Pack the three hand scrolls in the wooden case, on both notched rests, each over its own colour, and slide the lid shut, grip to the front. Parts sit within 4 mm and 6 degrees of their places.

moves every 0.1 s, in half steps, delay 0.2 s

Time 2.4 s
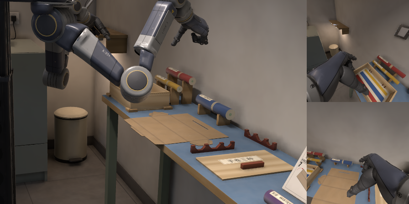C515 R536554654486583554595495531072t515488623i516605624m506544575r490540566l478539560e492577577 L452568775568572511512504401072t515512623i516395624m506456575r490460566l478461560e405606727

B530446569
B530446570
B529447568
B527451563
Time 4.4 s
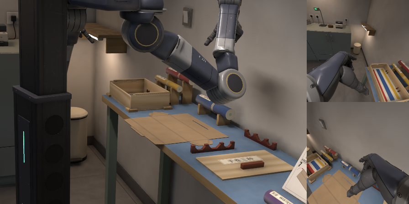C515 R561554674464583543572496569072t515488623i516605624m506544575r490540566l478539560e557577587 L432568747556572540554505416072t515512623i516395624m506456575r490460566l478461560e411607681

R521522474492482488500t500504501i500496501 L564512476498518510500t500496501i500504501
R528532468489476485500t500503501i500496501 L586518470497522514500t500497501i500504501
R531536465487472484500t500514503i500486503m500500498r500501498l501501499 L595520467496524516500t500486503i500514503m500500498r500500498l501500498
R532538463486472481500t500504500i500496500m500500499r500501500l501500500 L598520466496526516500t500496500i500504500m500500499r500499500l500500499
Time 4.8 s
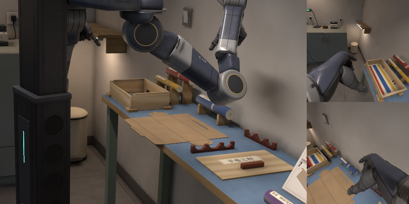C515 R564558670466587535564495576066t515492624i515601625m506544575r490540566l478539560e557577585 L443570743556576533545506411065t515508624i515399625m506456575r490460566l478461560e413607681

R529538464487472480500t500512502i500488502m500499499r500500499l501500499 L596520465496526516500t500488502i500512502m500500499r500500499e514494523
R529538466489472480500t501525500i502475500m500500497r500500497l500500498 L596518465496526516500t501475500i502525500m500500497r500499498l500499498e513490531
R529536464491472479500t500497499i500504499m500500501r500500501l500500501 L596520465496528516500t500503499i500496499m500500501r500500501l501500500e521486539
R529538464491472479500t500502500i500498500m501500500r500501500l500501500 L598520466496528516500t500498500i500502500m500501500r500500499l501500500e528486542
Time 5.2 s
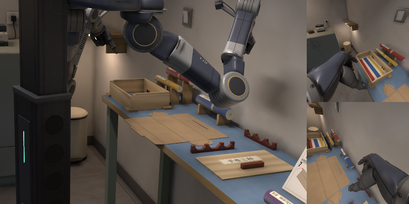C515 R572568662473594518546496589050t515502626i515590627m506544574r490540565l479539559e558577580 L464575735551584521526508404050t515498626i515410627m506456574r490460565l478461559e417607684

R529538464492472477500t499495498i499506498m500500502r500500502l500500501 L596520465497526514500t499505498i499494498m500500502r500500502l500500501e532482543
R529536464492472477500t500495498i500504498m500500501 L595520463497526514500t500505498i500496498l500500501e537480541
R528538464494472478500t500490498i500511498 L592522460497526514500t500510498i500489498r500500501e543480537
R528538464496472477500 L590522459498526514500e547480532
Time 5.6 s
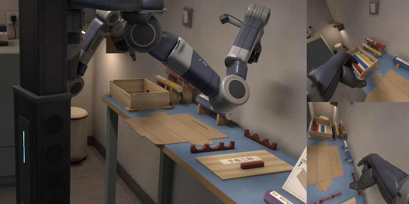C515 R579576654486599507525496597041t515508626i515584627m506544574r490540566l479540559e557579574 L486580727543590508505507400040t515492626i515416627m506456574r490460565l479461559e423603693

R528538464498474478500 L588522454500526515500e551478529
R528538464498472478500 L587522449500526515500e553478524
R528538462499472476500 L586524447500526515500e558478517
R528538462501472477500 L586526442501526513500e559478513
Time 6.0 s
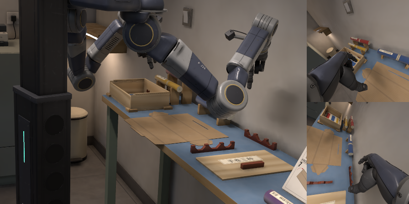C515 R586585646502600503503497600057t515498624i515596625m506544574r490540566l478539559e555581568 L506586716532595500484506401057t515502624i515404625m506456574r490460566l479461560e434599700

R527538461503472477500 L583526439503528514500
R527538461503472477500 L580526435505528515500
R528538462505472476500 L577526432506526513500
R528538464505472476500 L573526430506526513500
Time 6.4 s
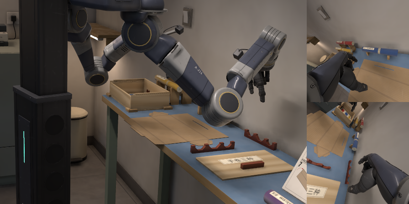C515 R594594637519598506481498598057t515498624i515596625m506544574r490540566l478539559e551585562 L525592703520598496463504407057t515502624i515404625m506456574r490460566l479461560e448594703

R524536467504474480500 L568528428506526513500e560476490
R521530470505478483500 L560528425508526512500e557476486
R515520478503484486500 L555528423508526512500e557478478
R507512488501490492500 L550528419508526512500e555480471
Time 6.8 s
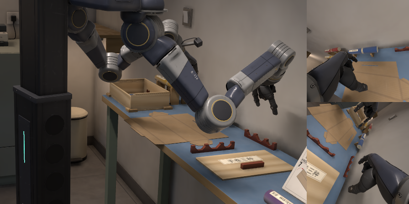C515 R600603630532594515461499592057t515498624i515596625m506544574r490540566l478539559e546589557 L541599687508600499445503416057t515502624i515404625m506456574r490460566l479461560e462589701

R502506494 L546528413508528512500e555480464
R499500497501498498500 L541530409509528510500e553482459
L536530407511526509500e551482454
L529530402511526509500
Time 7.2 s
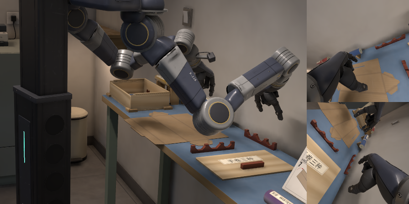C515 R603605627536592518455500589057t515498624i515596625m506544574r490540566l478539559e544590556 L552605668498600505429502430057t515502624i515404625m506456574r490460566l479461560e475584694

L525528400511528511500
L523530401511528511500
L520530407511526509500
L517530414510522506500
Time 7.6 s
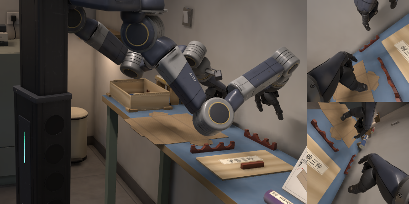C515 R603605627536591518455500589057t515498624i515596625m506544574r490540566l478539559e544591556 L559612646492598515416501446057t515502624i515404625m506456574r490460566l479461560e486580682

L511530440507516505500
L504530469503510503500e506496479
L499524493e500500496
L497516501
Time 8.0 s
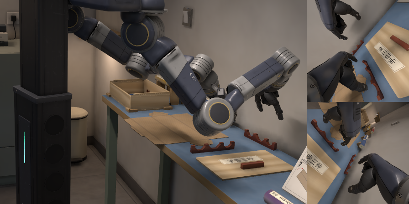C515 R603605627536591518455500589057t515498624i515596625m506544574r490540566l478539559e544590556 L562620631489597524409500460057t515502624i515404625m506456574r490460566l479461560e492577668

L497510503
L495504502
hold
hold
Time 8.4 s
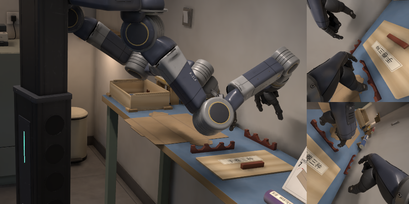C515 R603605628536591518455500589057t515498624i515596625m506544574r490540566l478539559e544590556 L562623630489597524408500461057t515502624i515404625m506456574r490460566l479461560e492578668

hold
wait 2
R496498500 L496496500
R494496500
hold
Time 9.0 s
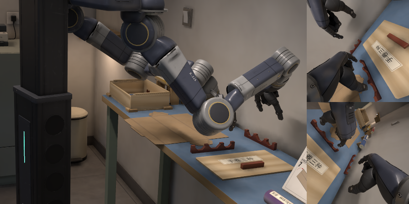C515 R603605627536591518455500589057t515498624i515596625m506544574r490540566l478539559e544590556 L562623631489597524408500460057t515502624i515404625m506456574r490460566l479461560e491578668

hold
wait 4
L493508501501502498500
L488518504
L489528506
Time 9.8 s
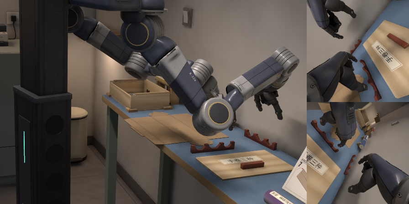C515 R602605627536591518455500589057t515498624i515596625m506544574r490540566l478539559e544590556 L562623631489597524408500460057t515502624i515404625m506456574r490460566l479461560e491578668

L489538511
L489540511
L492538510t500495500i500505500
L495528507t500494500i500506500
